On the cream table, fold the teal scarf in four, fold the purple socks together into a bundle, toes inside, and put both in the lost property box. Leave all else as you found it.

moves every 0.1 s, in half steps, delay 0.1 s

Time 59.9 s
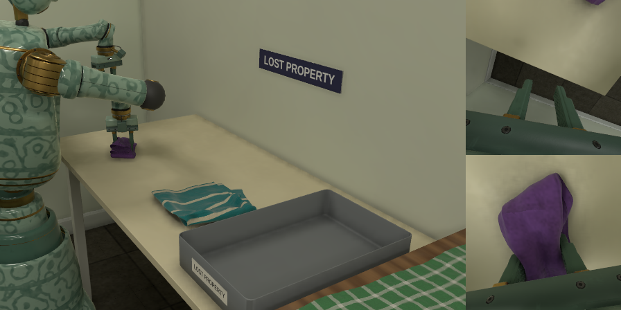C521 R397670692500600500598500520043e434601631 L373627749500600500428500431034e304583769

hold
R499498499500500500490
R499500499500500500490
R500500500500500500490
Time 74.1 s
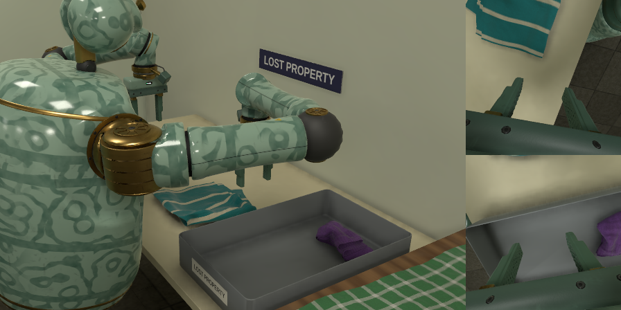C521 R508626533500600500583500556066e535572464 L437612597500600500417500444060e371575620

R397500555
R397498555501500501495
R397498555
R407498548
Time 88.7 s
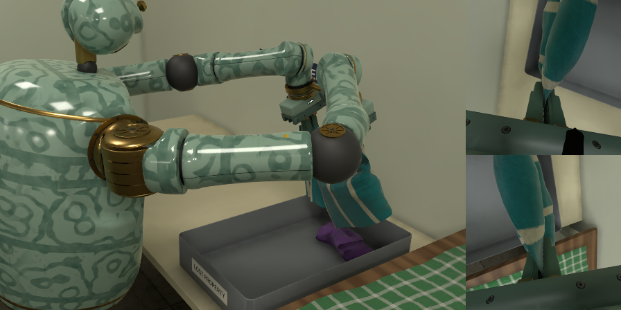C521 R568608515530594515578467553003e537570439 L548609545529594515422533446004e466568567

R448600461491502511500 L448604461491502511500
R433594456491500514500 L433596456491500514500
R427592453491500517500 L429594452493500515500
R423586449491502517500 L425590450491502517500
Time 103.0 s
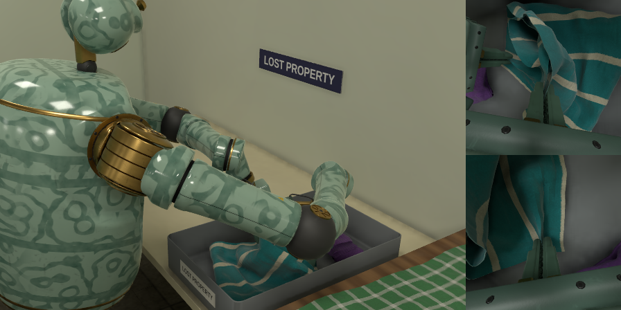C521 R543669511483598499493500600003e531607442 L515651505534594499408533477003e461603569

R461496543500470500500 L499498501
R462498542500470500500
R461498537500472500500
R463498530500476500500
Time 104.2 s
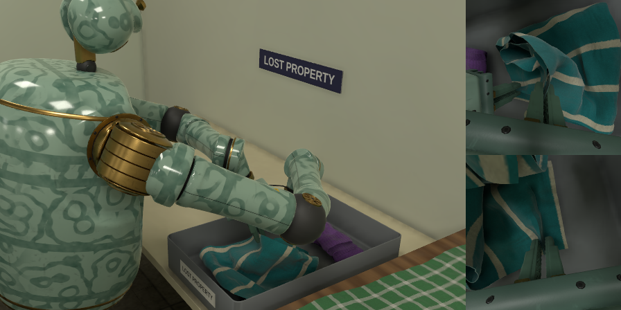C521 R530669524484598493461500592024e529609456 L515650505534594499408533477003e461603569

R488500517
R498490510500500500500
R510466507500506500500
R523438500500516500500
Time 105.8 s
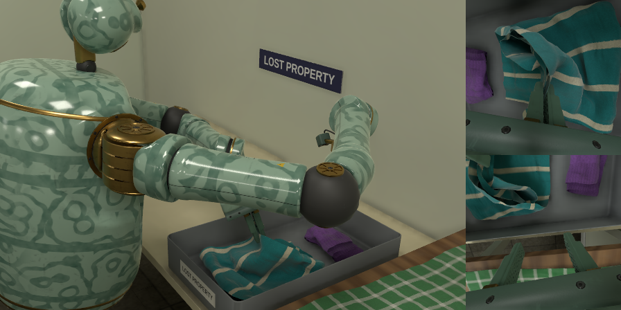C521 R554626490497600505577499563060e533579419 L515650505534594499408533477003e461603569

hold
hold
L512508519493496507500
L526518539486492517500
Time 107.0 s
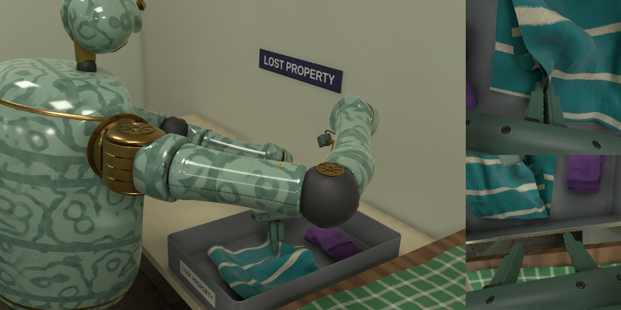C521 R554626489497600504577500563060e533579418 L526668521506598480404500472003e459609567

hold
hold
L514498506500500500530
L530498510500500500540
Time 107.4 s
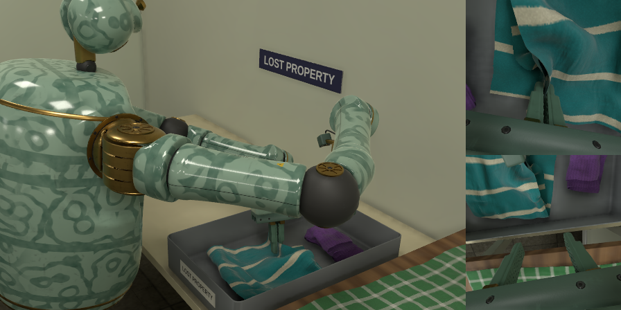C521 R554626489497600504577500563060e533579418 L526668521506598480404500472003e459610567

L537498509500498500540
L532500508500498500529
L520498506
L507498502
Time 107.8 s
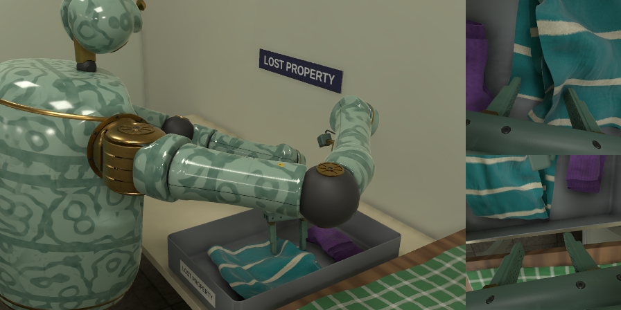C521 R554626489497600504577500563060e533579418 L533668523505598480404499472066e462606560

hold
hold
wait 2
L499472499
L497444500503500500500
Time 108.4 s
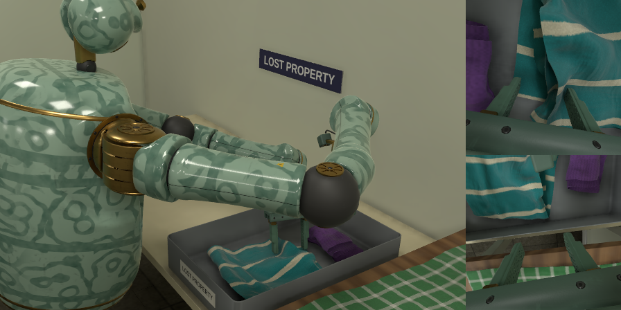C521 R554626489497600504577500563060e533579418 L534668523506598480404500472066e463606559

L494416503506498500500
L487400507508496503505
L469398514510488504500
L447406523511480506511
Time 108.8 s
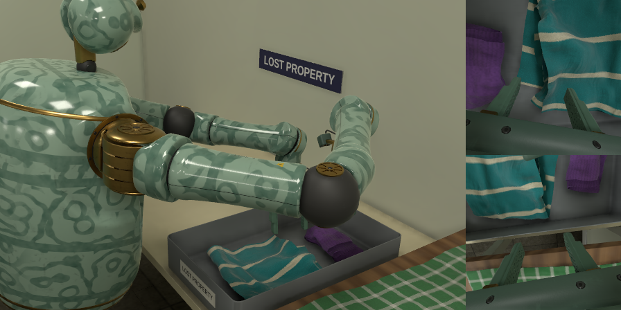C521 R554626489497600504577500563060e533579418 L532652524506599484405501470066e464599564

L429418530515472507500e487442570
L420432532517468509503
L427448528514472509500
L442464523510478510500
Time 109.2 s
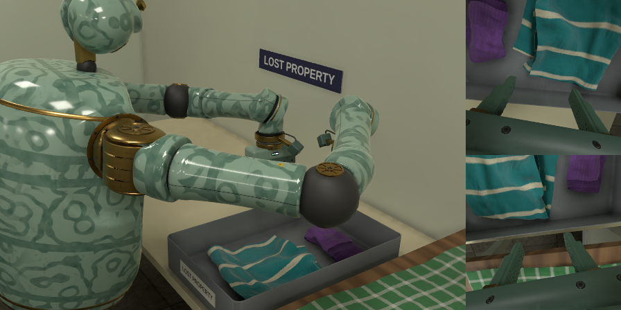C521 R554626489496600504577500563060e533579418 L519634530504600495412501452080e461588578

L466482513
L487494504501496504500
hold
hold
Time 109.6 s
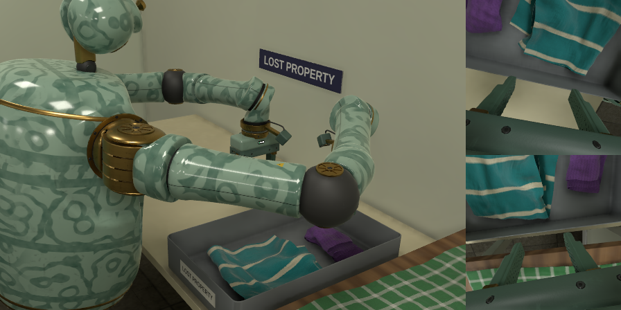C521 R554626489497600504577500563060e533579418 L511629533500600500417500444080e460581583

R494510523501480501494 L483512486500504500497
R491524548504458504484 L465528470500506500492
R487542565504440507500 L454546461500508500500
R483556572505428509489 L453556459500510500500
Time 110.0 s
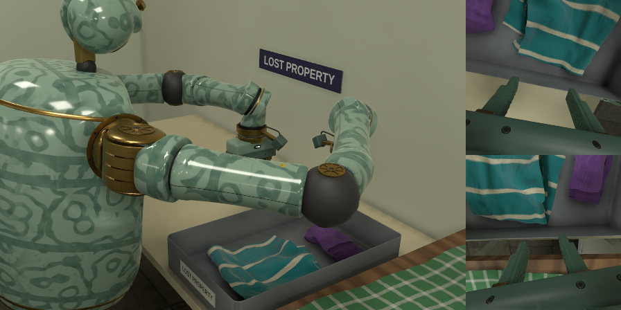C521 R553628494494600505567500574044e534581423 L507632530500600500416500446072e459583583

R477566572505424511500 L458564465500508500500
R475570566505422514487 L469568474500506500500
R472574557503422514500 L485570487e489560491
R471578550501424513494 L494572494
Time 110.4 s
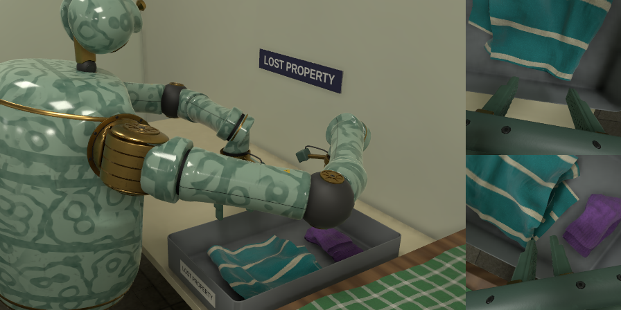C521 R549642509483598502518501598020e536591439 L499646522500600501413500451072e459592582

R475574538501440510500 L499568499
R483568522500460506500 L497562500
R491560508500480503500 L499554499
R496552501 L500546500
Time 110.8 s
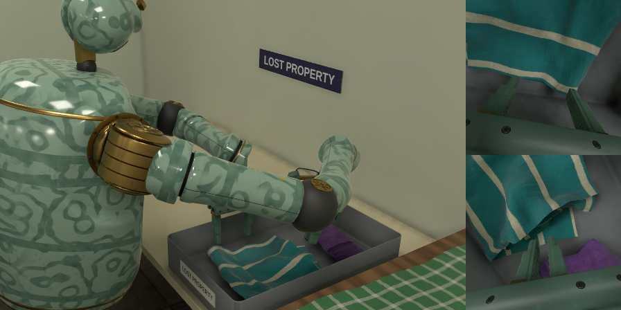C521 R544658518475597493473500596014e533601453 L498661522500600500413500451072e456604580

R496546499 L500542500
R494540497 L499536501
R494524497 L499522501
L499508501500500500497
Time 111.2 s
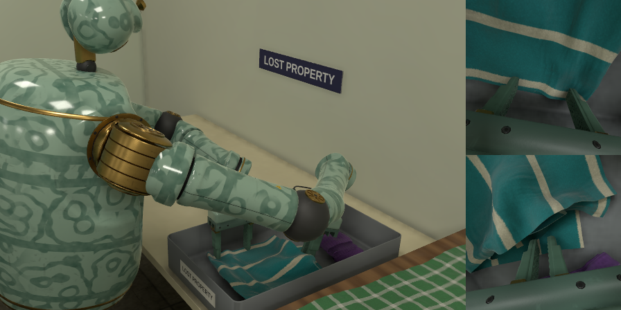C521 R543669518475597492471500596015e530607455 L498670522500600500413500451072e454610579

L499508501500500500496
R501504499 L499508501501500499500
hold
hold
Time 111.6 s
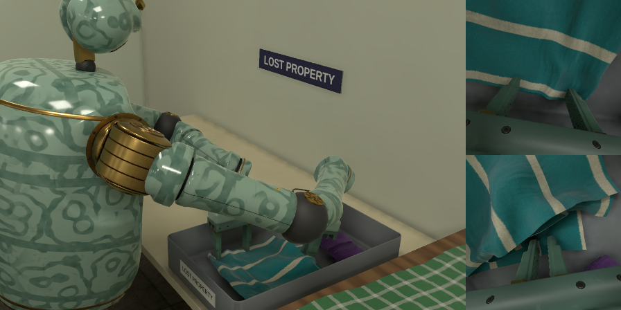C521 R543669518475597493471500596015e530608455 L498670521500600499413499451068e454610579

hold
hold
R491504508499494499500 L500508503503500500503
R484504518499490499500
R480504525499488501500 L499508501501500499497
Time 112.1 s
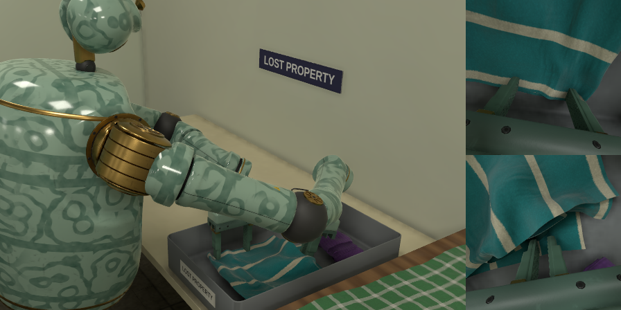C521 R542669519476597492468500595014e530608455 L498670521499600499413499451071e454610579

R480504525499486501500
R478504524500486500500
R480504522500488500500
R487504512
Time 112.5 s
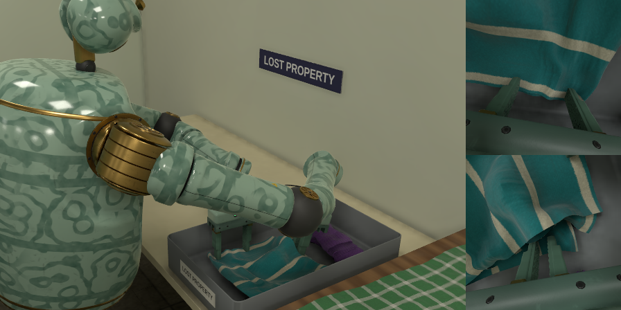C521 R537669524477597490459500591014e529608461 L498670521500600499413499451068e454610579

hold
L501508501503500500503
hold
hold
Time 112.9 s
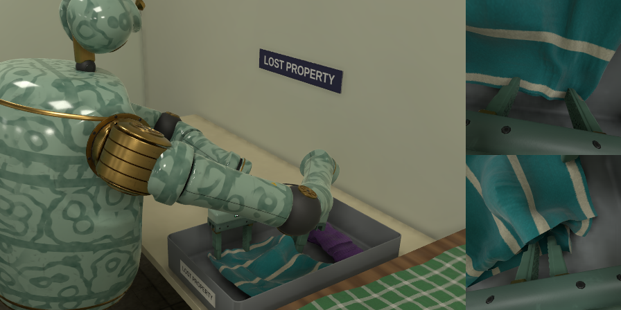C521 R536669525477597489457500591014e528608462 L498670521499600499413499451071e454610578

L499508501501500499497
hold
hold
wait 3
L500508503501500499503
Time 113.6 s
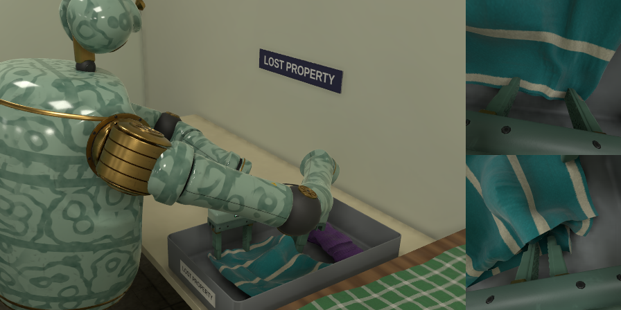C521 R536669525477597489457500591014e528608462 L498670521500600499413499451068e454610579

hold
hold
L499508501503500500497
hold
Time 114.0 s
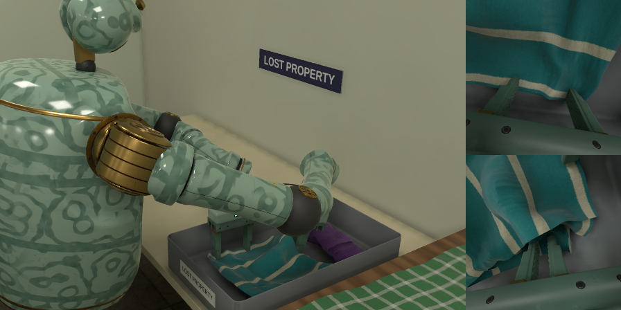C521 R536669525477597489457500591014e528608462 L498670521500600499413499451071e454610579

hold
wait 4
L500508503501500499503
hold
L499508501501500499497
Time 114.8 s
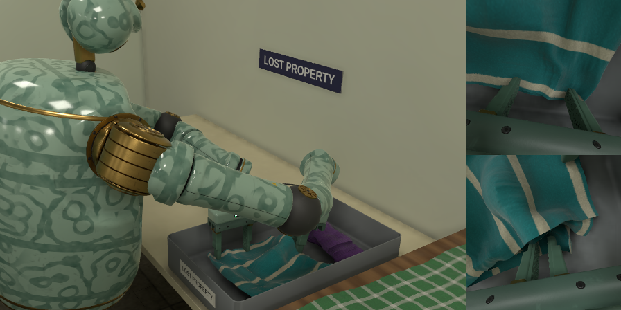C521 R536669525477597489457500591014e528608462 L498670521500600499413499451071e454610579

hold
hold
hold
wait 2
L500508503503498500503
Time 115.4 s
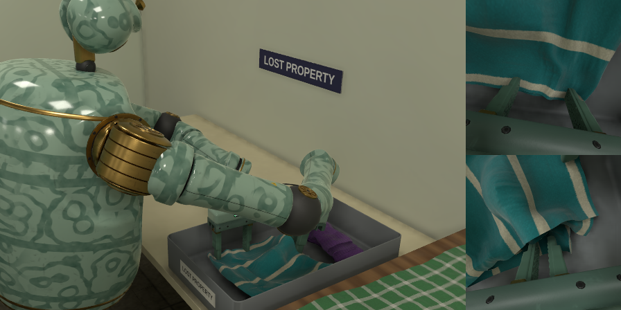C521 R536669525477597489457500591014e528608462 L498670521500600499413499451068e454610579

hold
L499508501501500499497
hold
L499502501
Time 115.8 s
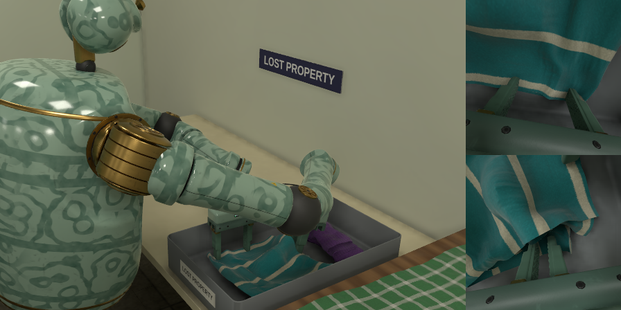C521 R536669525477597489457500591014e528608462 L498670521500600499413499451071e454610579

L499484501503500500496
R500500500 L500458503503500500509
R501490501 L500430503
R506472503 L500414506500498500500e514448517
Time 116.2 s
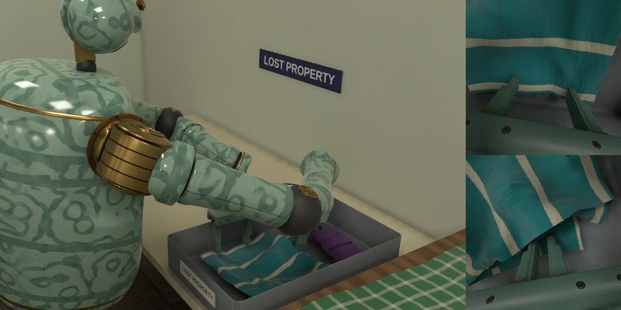C521 R537669526477597489457500590014e528608462 L498664522500600500413500451070e455607579

R511436500 L501402513500494500500
R516408496501506499526 L500396520500492500506
R517398481503520494500 L495396524500492500500
R516406465503532492537 L491406522499492501504
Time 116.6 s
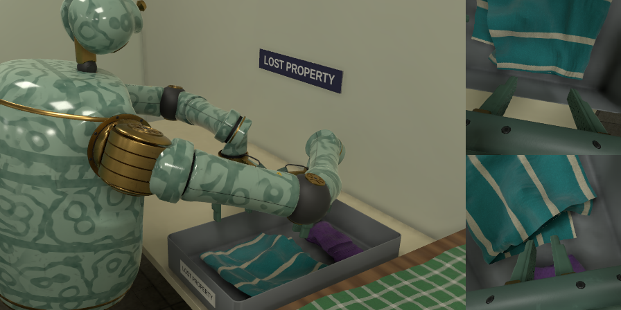C521 R539654525477597491461500592038e532602461 L498643525501600500415501447076e457593584

R513424462502536490500 L491428517499494501500
R509446469503530492500 L493452513501496501500
R505472482501518496500 L494476508
hold
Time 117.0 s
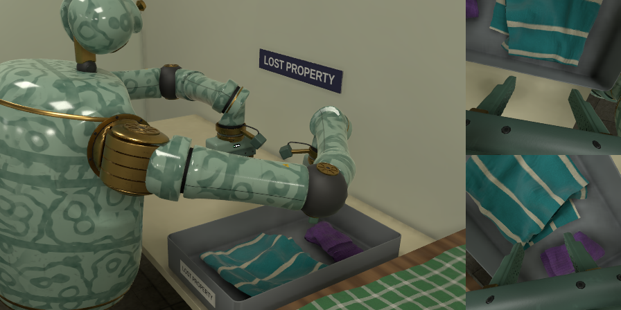C521 R542639518483599498483499599061e536591449 L497629529500600500417500444080e456580589

hold
hold
R476514507500502500479 L473490515e483500522
R453534515500508500460 L446480530
